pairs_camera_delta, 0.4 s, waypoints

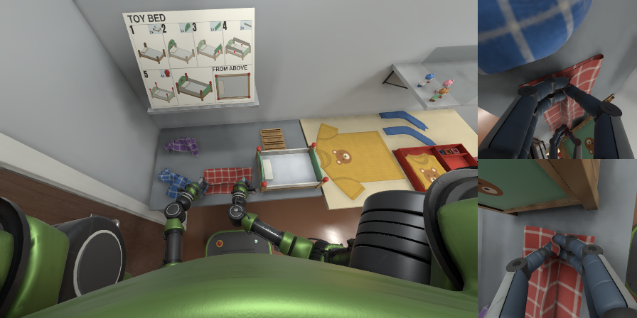R 49 134 911, 33 -13 94, 24 97 5, 0, tips 0 -8 145, 12 4 147, -12 4 147. L -179 150 913, 33 -3 94, 13 -99 -8, 0, tips 0 19 143, 12 7 143, -12 7 143. Base. Camera 894, 0 -47 -88

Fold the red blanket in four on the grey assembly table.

R: position x=+0 y=+0 z=+1 rotation rx=-0.7 ry=+0.2 rz=+0.3 grip=+1 thumb thumb_x=+0 thumb_y=+21 thumb_z=-11 index index_x=+0 index_y=-20 index_z=-10 middle middle_x=+0 middle_y=-17 middle_z=-9 | L: position x=+0 y=-3 z=+2 rotation rx=-0.8 ry=-0.4 rz=+0.2 thumb thumb_x=+0 thumb_y=-12 thumb_z=-4 index index_x=+0 index_y=+8 index_z=-5 middle middle_x=+0 middle_y=+8 middle_z=-5 | base forward=+0 left=+0 turn_left=-0.1
